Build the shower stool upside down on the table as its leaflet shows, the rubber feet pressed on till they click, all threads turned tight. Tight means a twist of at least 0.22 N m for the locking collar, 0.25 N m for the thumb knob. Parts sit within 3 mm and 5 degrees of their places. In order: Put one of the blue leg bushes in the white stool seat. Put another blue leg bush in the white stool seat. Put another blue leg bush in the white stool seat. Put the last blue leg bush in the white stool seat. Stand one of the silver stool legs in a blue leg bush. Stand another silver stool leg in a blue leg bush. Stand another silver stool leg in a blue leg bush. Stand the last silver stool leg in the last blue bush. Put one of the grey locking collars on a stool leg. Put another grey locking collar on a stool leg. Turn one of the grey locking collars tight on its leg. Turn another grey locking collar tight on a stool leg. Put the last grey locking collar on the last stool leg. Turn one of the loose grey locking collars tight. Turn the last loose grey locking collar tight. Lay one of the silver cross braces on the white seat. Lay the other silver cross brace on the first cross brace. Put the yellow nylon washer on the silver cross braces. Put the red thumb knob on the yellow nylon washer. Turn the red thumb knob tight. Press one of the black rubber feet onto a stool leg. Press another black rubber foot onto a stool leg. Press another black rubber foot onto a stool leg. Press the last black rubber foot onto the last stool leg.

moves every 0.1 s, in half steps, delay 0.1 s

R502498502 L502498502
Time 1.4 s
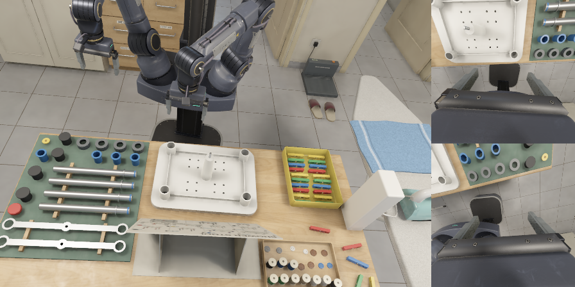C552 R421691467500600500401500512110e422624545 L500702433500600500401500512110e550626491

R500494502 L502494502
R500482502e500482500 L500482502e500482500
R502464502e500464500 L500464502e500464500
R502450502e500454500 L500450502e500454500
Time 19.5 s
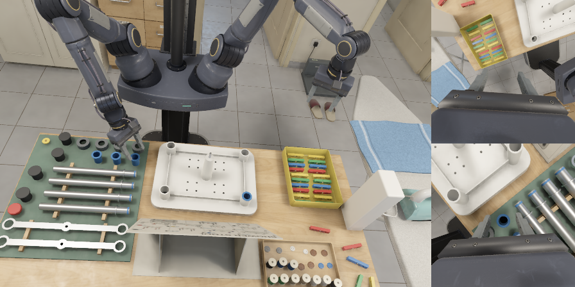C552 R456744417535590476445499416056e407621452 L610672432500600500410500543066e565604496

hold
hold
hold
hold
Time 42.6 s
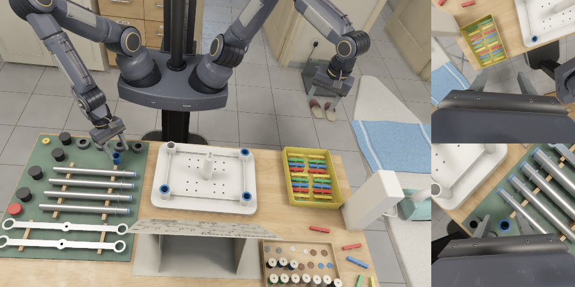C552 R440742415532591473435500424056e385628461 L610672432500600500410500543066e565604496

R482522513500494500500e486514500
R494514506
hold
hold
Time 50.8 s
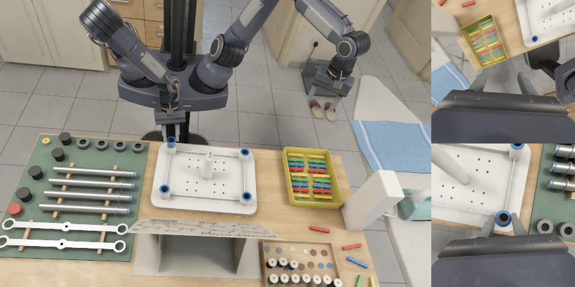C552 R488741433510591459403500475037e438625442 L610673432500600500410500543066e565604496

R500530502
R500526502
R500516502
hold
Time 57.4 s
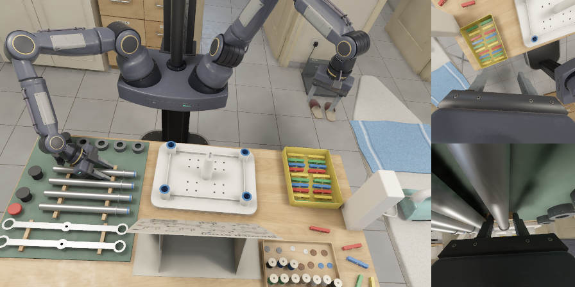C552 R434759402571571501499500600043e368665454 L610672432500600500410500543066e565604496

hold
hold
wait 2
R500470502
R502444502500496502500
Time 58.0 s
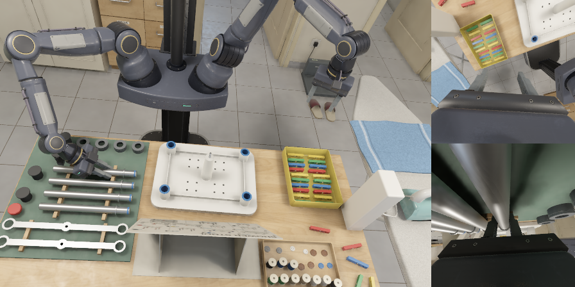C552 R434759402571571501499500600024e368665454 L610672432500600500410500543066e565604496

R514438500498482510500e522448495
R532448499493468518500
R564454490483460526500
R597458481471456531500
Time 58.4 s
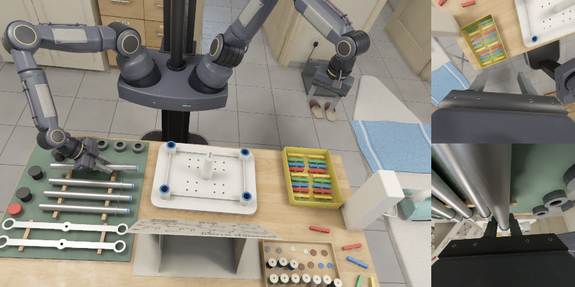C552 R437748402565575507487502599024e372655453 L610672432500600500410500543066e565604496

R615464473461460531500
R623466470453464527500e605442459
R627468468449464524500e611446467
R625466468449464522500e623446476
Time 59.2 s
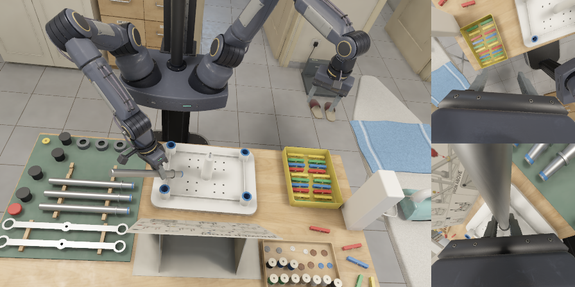C552 R487734388530593481429535561024e420632438 L610673432500600500410500543066e565604496

R623466482467450533500
R620468486469448533500
R624466488469446533500
R622466492469448529500
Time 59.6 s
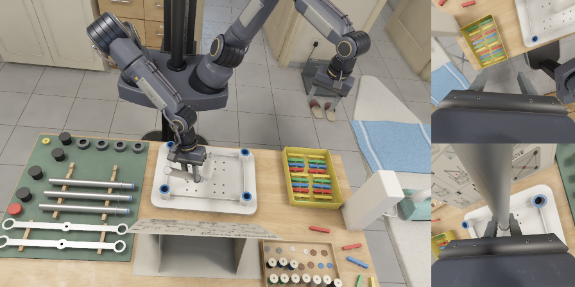C552 R513727384517593467406525521024e446631438 L610673432500600500410500543066e565604496

R620468494469452525500
R612472495467456519500
R594478497470462511500e563524518
R580482500472466503500e546518513
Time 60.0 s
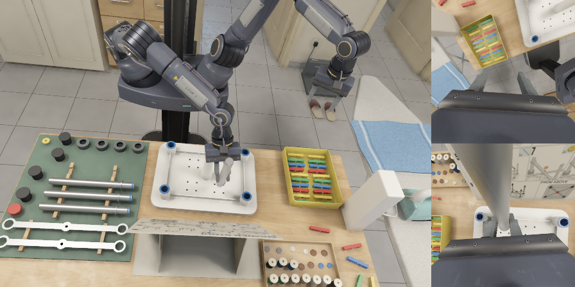C552 R538721381514587453402506484024e467636441 L610673432500600500410500543066e565604496

R558492500474474497500
R542500499478478495500
R524510503484486496500
R508512502490492496500
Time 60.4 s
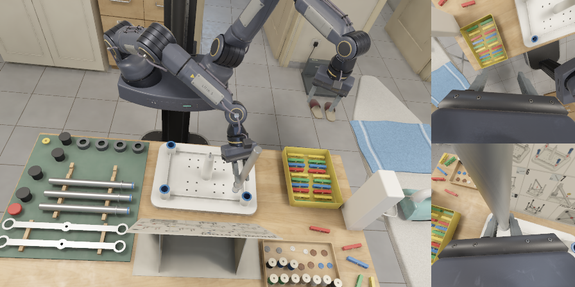C552 R553719381524577441407500463024e475639444 L610673432500600500410500543066e565604496

R500508502
hold
hold
hold
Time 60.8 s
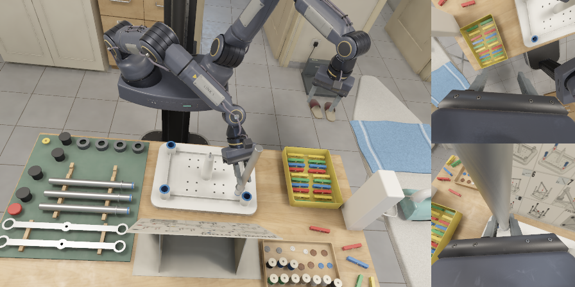C552 R554721380527574439409500459024e476639445 L610673432500600500410500543066e565604496

hold
R494498502
hold
hold
hold
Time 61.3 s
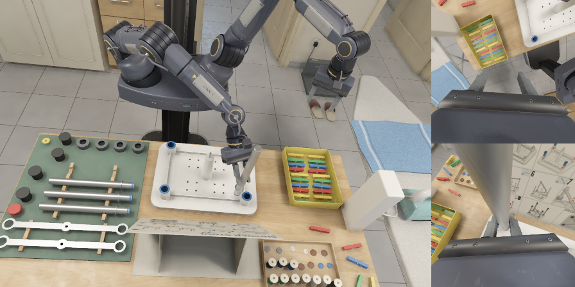C552 R553722380527574439409500460024e476638445 L610673432500600500410500543066e565604496

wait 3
R522498501
R544500499
R548504499
R534504499498498498500
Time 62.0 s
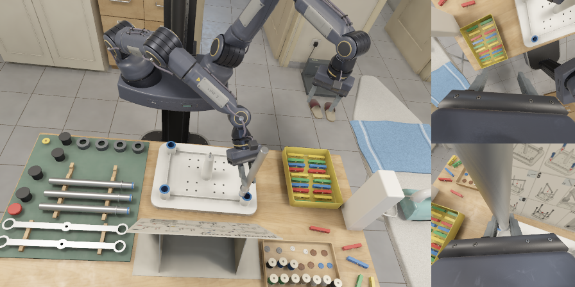C552 R559722380527575439409500460024e479642445 L610673432500600500410500543066e565604496

R516502500
hold
R498500502
R498502502
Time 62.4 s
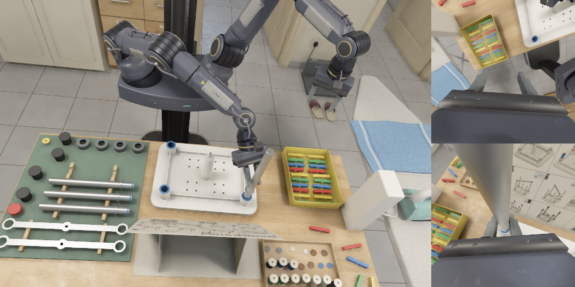C552 R563723380528574439409500459024e482645445 L610673432500600500410500543066e565604496

R498502502
R498500502
R498502502
R498502504498500500500
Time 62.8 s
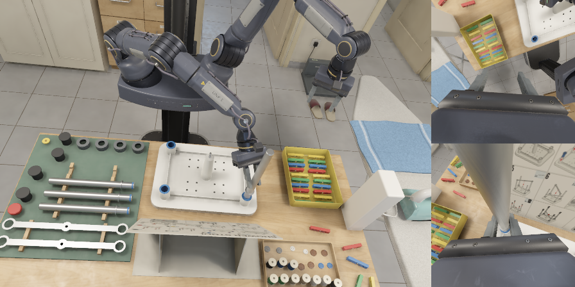C552 R563724380528574439409500459024e482646445 L610673432500600500410500543066e565604496

R496502506496500498500
R496502508494500496500
R496504508494500498500
R496502506494500498500
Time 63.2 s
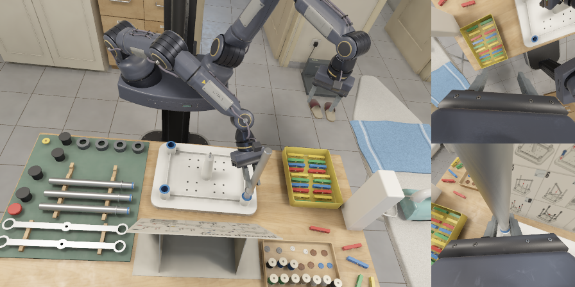C552 R563725380529572437409500459024e483645446 L610673432500600500410500543066e565604496

R496502504
R498500502
hold
hold
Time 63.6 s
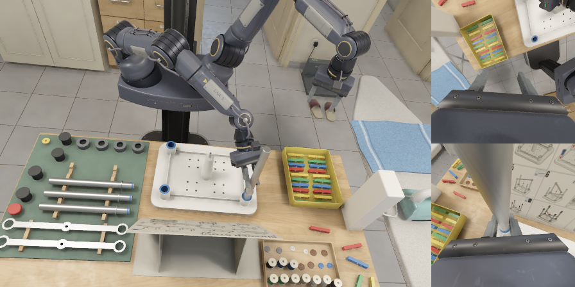C552 R563726381529570435409500459024e484644448 L610673432500600500410500543066e565604496

hold
R498510502
R498524502
R498532502
R496530502
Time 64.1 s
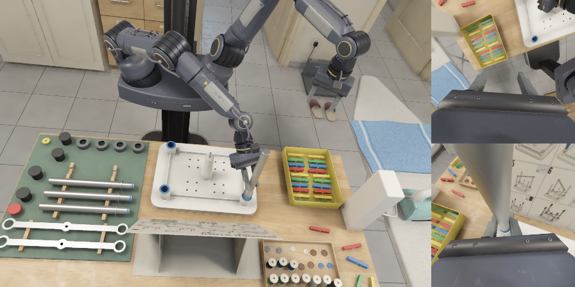C552 R563729381529570435409500459024e485646447 L610673432500600500410500543066e565604496

R498524502
R498520502
R498512502
hold
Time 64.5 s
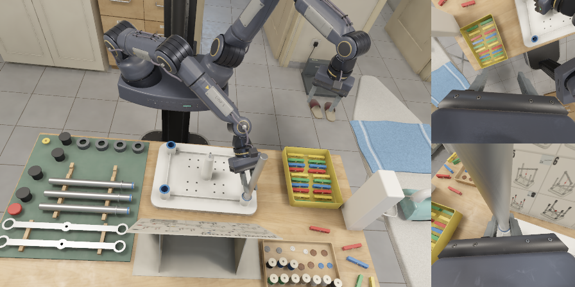C552 R563735380529570435409500459024e487649447 L610673432500600500410500543066e565604496

hold
R498502502500500500526
hold
hold
hold
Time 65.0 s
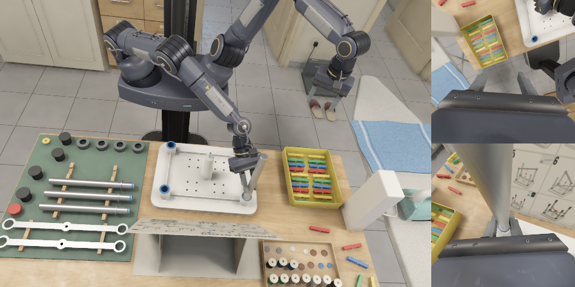C552 R563735381529570435409500459032e487649447 L610673432500600500410500543066e565604496

hold
hold
hold
hold
R485490528e494478506
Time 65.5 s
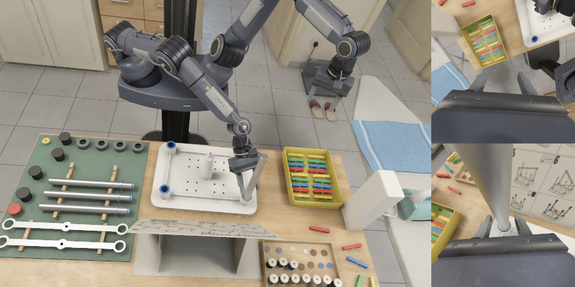C552 R563735381529570435409500459050e487649447 L610673432500600500410500543066e565604496

R471482549502502500500
R454480553512516504500
R435488538524530509493
R405496523534544511500
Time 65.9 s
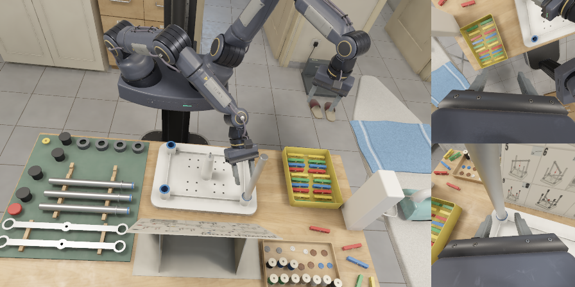C552 R556732389524574437406500465050e485642450 L610673432500600500410500543066e565603496

R380502508542552511500
R364508504546554507500
R362510500548554501500
R360514500546554497500e406500447
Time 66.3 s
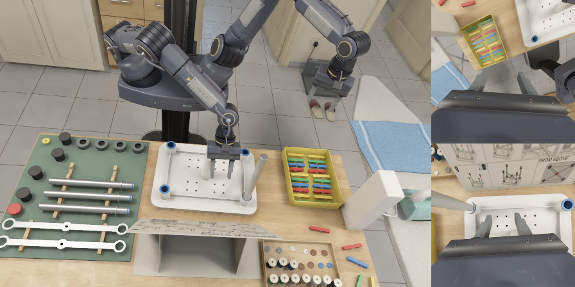C552 R532733391500590457400501501050e473637444 L610673432500600500410500543066e565604496

R358516500546556493500e395506449
R356518500544556489500e385506457
R360518500542554485500e381510464
R362518502541554479500e373512472
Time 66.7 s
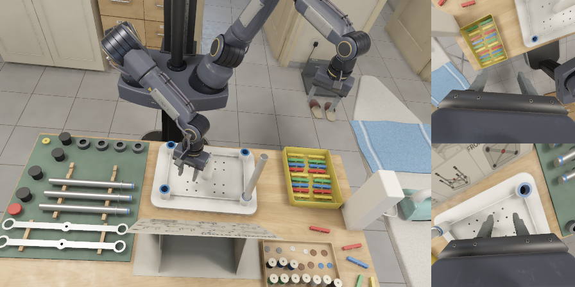C552 R502737391496599489408501540043e452637435 L610673432500600500410500543066e565604496

R364518502539556475500e367518480
R366518500535556473500e364520492
R366518500533556471500e360528502
R370516500529556467500
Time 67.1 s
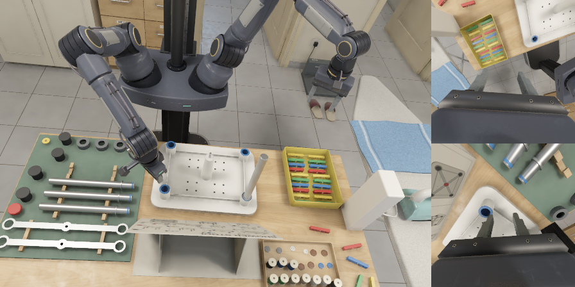C552 R475741392516598514432501573043e424640432 L610673432500600500410500543066e565604496

R376512498525554465500
R380512494521554463500
R392510495515552462500
R408512493511548466500
